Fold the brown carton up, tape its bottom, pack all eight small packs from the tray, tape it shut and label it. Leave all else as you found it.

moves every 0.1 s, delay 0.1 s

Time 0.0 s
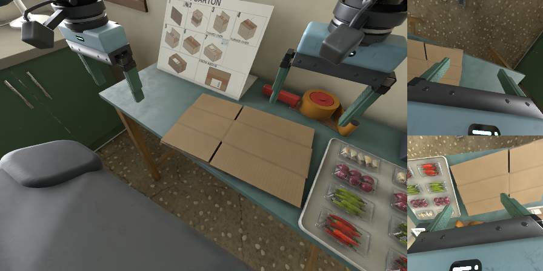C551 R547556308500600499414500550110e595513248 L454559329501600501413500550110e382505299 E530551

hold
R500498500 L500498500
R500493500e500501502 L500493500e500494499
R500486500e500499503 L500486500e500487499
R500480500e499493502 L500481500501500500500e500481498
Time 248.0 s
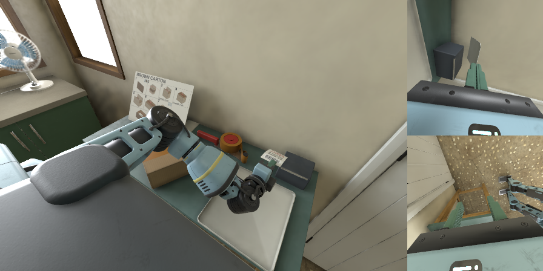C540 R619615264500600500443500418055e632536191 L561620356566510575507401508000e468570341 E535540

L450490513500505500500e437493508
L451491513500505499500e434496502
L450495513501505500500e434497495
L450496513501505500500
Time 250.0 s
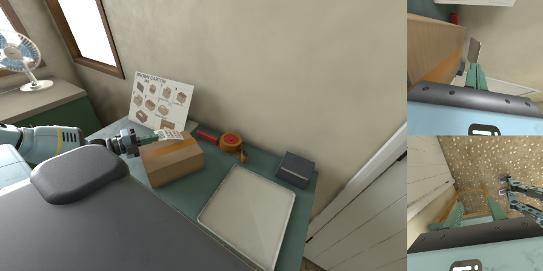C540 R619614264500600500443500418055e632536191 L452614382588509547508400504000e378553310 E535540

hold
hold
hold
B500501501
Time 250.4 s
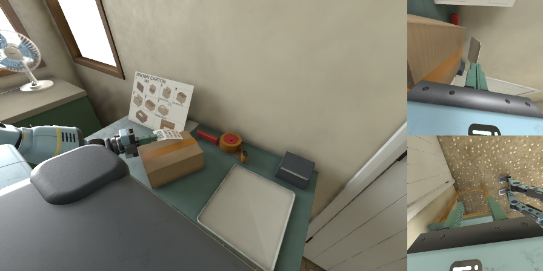C540 R619614264500600500443500418055e632536191 L451614382588509547508400504000e378553310 E535540

B501506504
B502511507
B502512508
hold
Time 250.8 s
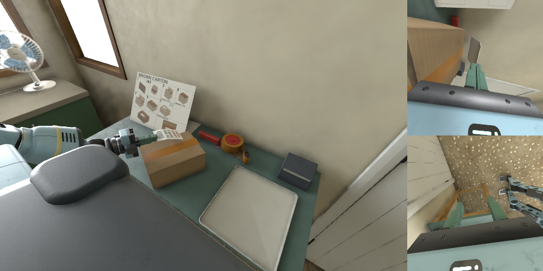C540 R619615264500600500443500418055e631536192 L451614382588509547508400504000e378553311 E535540

hold
hold
hold
hold
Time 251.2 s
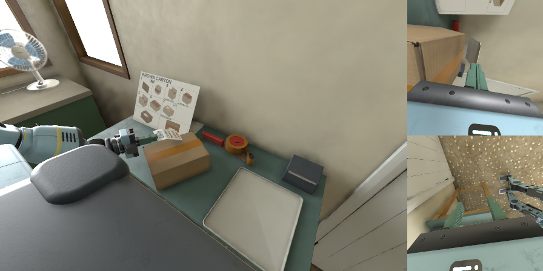C540 R619614264500600500443500418055e632536191 L451614382588508546508400504000e378553310 E535540

hold
hold
hold
L507509502499501502500
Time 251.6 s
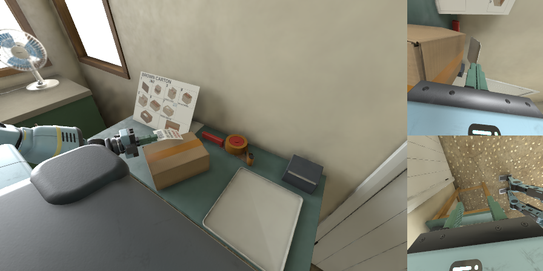C540 R619614264500600500443500418055e632536191 L451614382588509547508400504000e378553310 E535540

L512518504498502504500
L509520503498501504500
L503518501498500503500
L500517500498500503500
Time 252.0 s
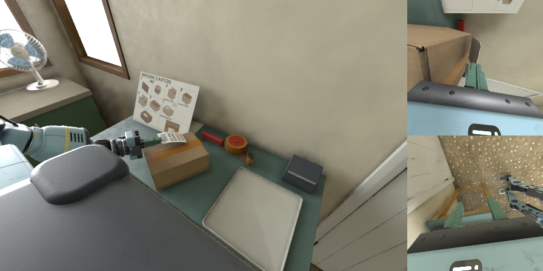C540 R619614264500600500443500418055e632536191 L455619383589513545511401506000e381555314 E535540

L500515500499500503512
L500506500
L501496501500500501508
L501494500
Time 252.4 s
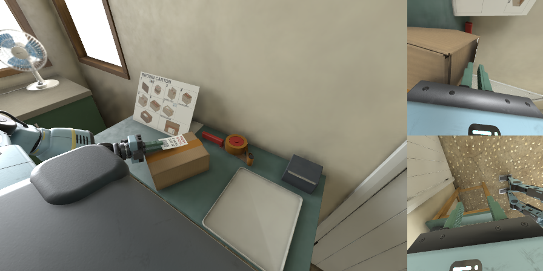C540 R619614264500600500443500418055e632536191 L455625383588517545515401508012e383556317 E535540

L499497499
L490500495498500504500
L482500492495500509500
L483500492493500513500
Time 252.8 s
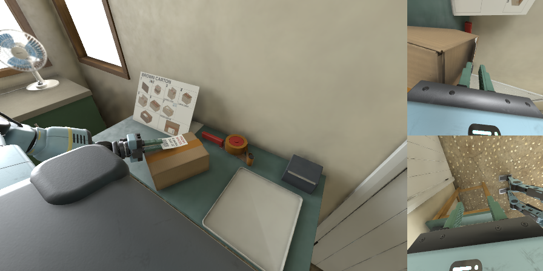C540 R619614264500600500443500418055e632536191 L453624382587520544518402509018e381555314 E535540

L488500493493500515500
L493500497494500512500
L497500500496500508500
L499501500497500505500
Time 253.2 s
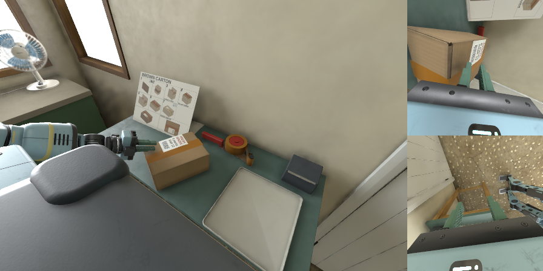C540 R619614264500600500443500418055e632536191 L448624380581541541536409519018e376550307 E535540

L499500500498500505500e501492501
L499500500498500505500
L499501499497500505500
L498500500497499505500
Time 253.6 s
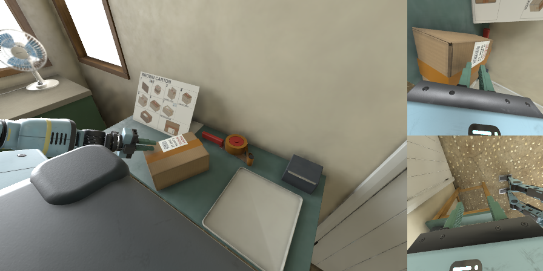C540 R619614264500600500443500418055e632536191 L447624379578549539544413522018e376547307 E535540

L499501499497500505500
L500500499497500505500
L498501499497500505500
L498500499498500505500
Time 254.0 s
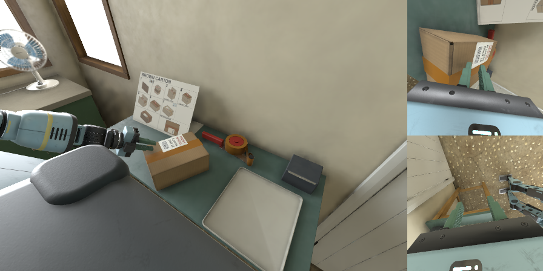C540 R619614264500600500443500418055e632536191 L447624379573557537551418526018e378541309 E535540

L499500500498500506500
L499499500496500507500
L499499499495500509500
L499499500495500510500
